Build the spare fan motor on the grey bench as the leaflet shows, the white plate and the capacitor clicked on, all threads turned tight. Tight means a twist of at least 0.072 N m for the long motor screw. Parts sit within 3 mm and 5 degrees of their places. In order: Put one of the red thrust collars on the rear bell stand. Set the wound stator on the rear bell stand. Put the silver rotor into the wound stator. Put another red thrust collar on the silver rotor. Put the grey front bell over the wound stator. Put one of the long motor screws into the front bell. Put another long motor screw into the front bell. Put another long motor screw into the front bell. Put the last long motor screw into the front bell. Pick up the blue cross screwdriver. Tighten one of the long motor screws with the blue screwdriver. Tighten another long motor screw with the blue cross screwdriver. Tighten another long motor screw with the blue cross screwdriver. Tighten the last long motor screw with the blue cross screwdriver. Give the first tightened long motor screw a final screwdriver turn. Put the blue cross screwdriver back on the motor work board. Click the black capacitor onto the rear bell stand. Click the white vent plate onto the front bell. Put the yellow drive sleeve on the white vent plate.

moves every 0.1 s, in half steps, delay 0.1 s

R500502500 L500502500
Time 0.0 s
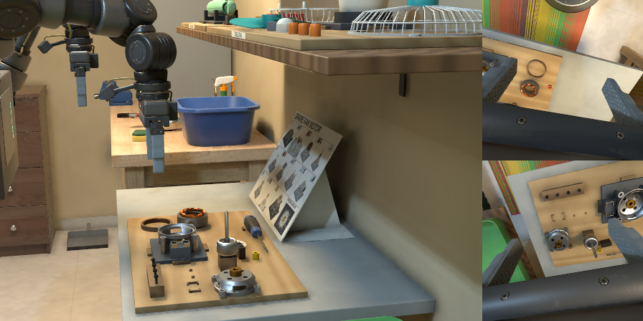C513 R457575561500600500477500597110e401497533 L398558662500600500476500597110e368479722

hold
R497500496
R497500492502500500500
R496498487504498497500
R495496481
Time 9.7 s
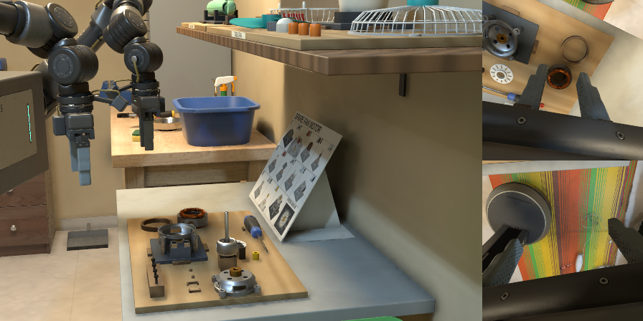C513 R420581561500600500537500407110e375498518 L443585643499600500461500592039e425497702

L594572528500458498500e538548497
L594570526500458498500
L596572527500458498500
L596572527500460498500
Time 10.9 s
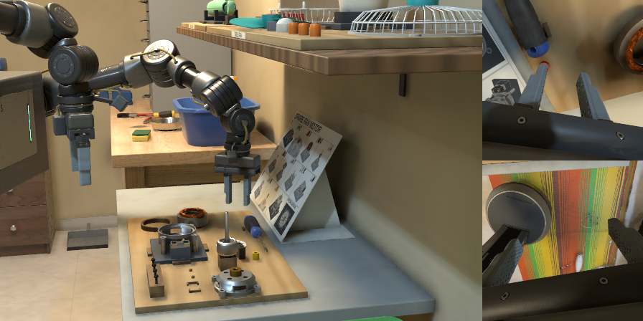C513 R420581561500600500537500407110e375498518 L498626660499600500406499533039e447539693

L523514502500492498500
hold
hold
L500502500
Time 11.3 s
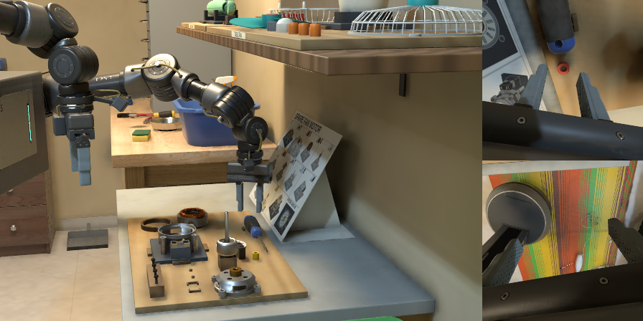C513 R420581561500600500537500407110e375498518 L504630661500600500403500525039e448546688

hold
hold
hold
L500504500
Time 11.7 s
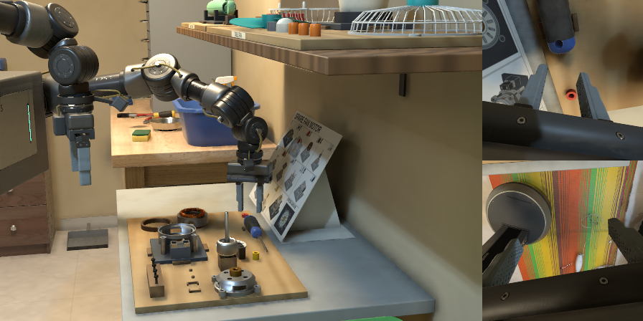C513 R420581561500600500537500407110e375498518 L504630661500600500403500525039e448546688

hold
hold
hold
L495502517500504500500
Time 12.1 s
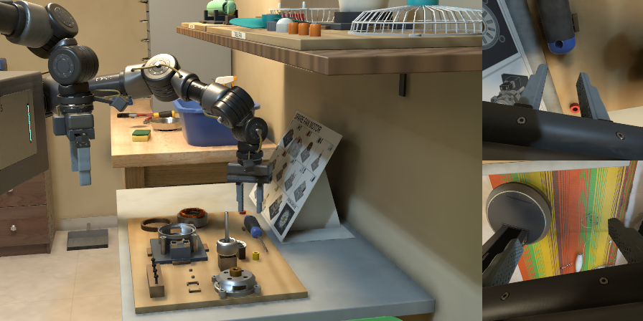C513 R420581561500600500537500407110e375498518 L504630661500600500403500525039e448546688

L489502541500512500500
L483500576500520500500
L476500596500526500500
L479500589498524500500
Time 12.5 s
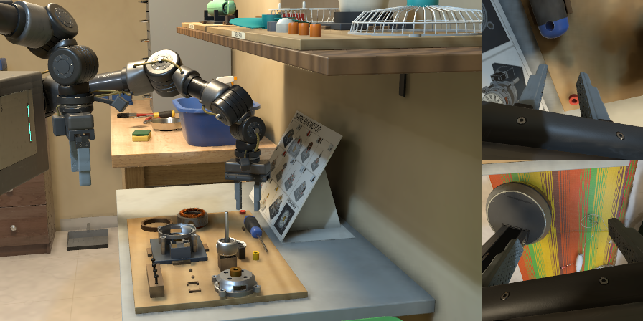C513 R420581561500600500537501407110e375498518 L502630669500600500405500532039e448543697

L483500564498520500500
L492500532
hold
hold
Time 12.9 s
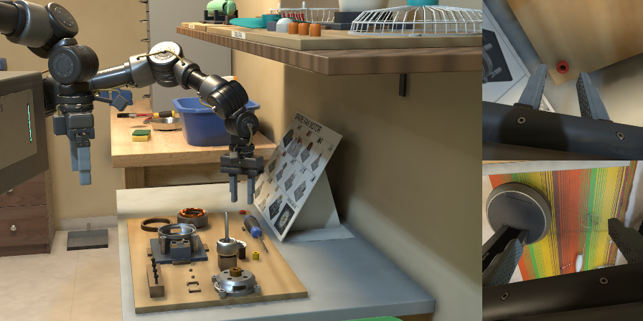C513 R420581561500600500537500407110e375498518 L499630682500600499411501545039e447539712

hold
hold
L500510500
L500518500
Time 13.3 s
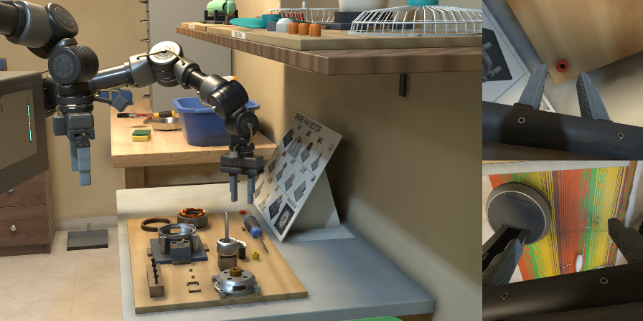C513 R420581561500600500537500407110e375498518 L499630682500600500411500545039e447539712

L500530500502500500500
L500536500
L500534500
L502524500
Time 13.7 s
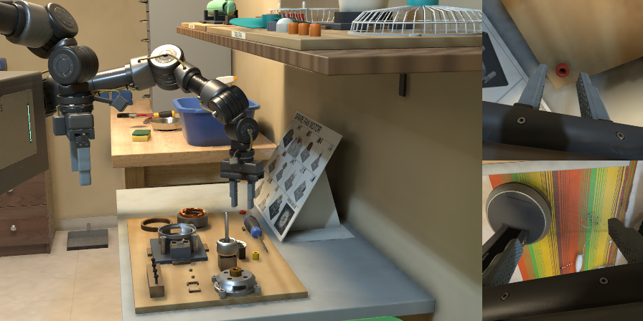C513 R420581561500600500537500407110e375498518 L499635682500600500411500545039e448542711

L500514500
hold
hold
L500500500500500500468
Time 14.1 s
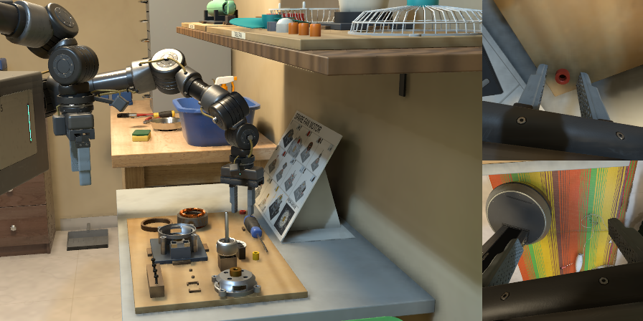C513 R420581561500600500537500407110e375498518 L499638682500600500411500545039e449544711

hold
hold
hold
hold
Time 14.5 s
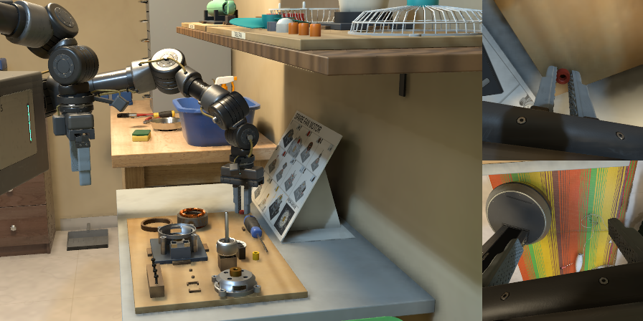C513 R420581561500600500537500407110e375498518 L499638682500600500411500545017e449544711

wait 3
L497490492
L490478479
L473468450
L458468422
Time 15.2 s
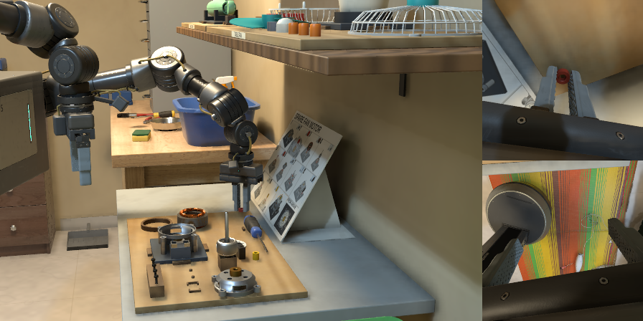C513 R420581561500600500537500407110e375498518 L498635680500600500410500545016e448542711

L448470402
L442474393
L442476393
L444476394
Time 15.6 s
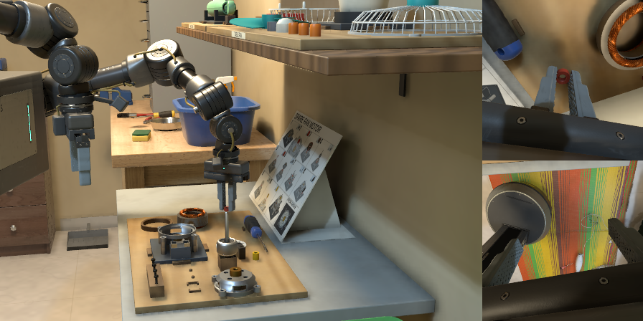C513 R420581561500600500537500407110e375498518 L487629660500600501411500545016e447537703

L442478393
L442478393
L442476394
L444476394
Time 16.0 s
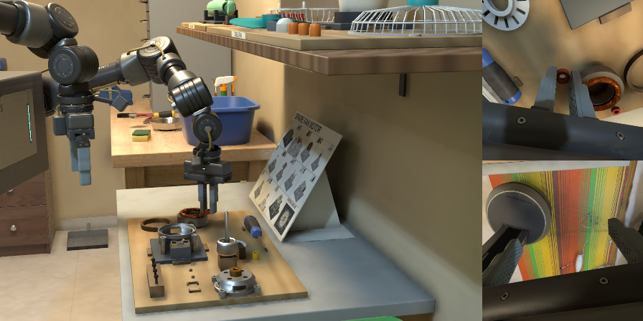C513 R420581561500600500537500407110e375498518 L476624639500600501411500545016e445534690

L442476393
L444478394
L451490407
L460506426
